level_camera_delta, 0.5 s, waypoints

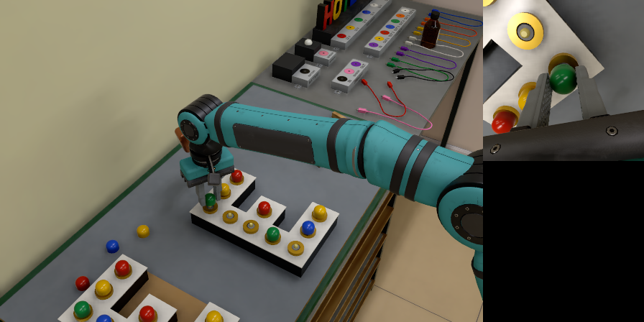R -88 840 834, 0 100 0, -89 0 -45, 27. Camera 927, -1 66 75, 100 2 0

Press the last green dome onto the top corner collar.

R499500499500500500487
